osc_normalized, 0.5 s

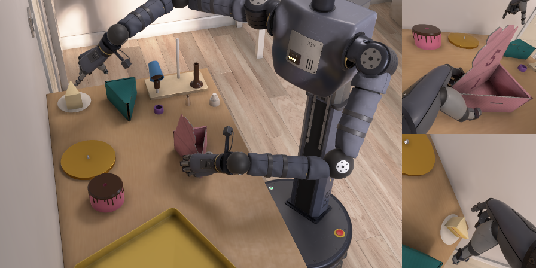R 542 -615 1022, -15 -42 -89, 97 -22 -6, 72, tips 15 -12 123, 15 106 124, 6 44 75, -10 40 66, -21 39 60. L 481 -129 899, -46 -61 -65, -80 61 0, 59, tips 15 -10 125, 21 -84 125, 4 -83 126, -13 -84 122, -28 -86 109. Base. Camera 1403 793 2167, -53 -52 -66, -70 71 0

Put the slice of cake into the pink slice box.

[0.065, -0.221, -0.103, -0.074, -0.010, -0.168, 0.06, 0.000, 0.116, 0.010, -0.004, -0.115, 0.010, 0.000, 0.000, 0.000, 0.000, 0.000, 0.000, 0.000, 0.000, 0.000, 0.000, 0.000, 0.000, 0.000, 0.000, 0.000, 0.01, 0.001, -0.028, 0.000, -0.004, 0.053, 0.005, 0.000, 0.050, 0.001, 0.000, 0.049, 0.000, 0.005, 0.060, 0.003, 0.000, 0.000, 0.000]
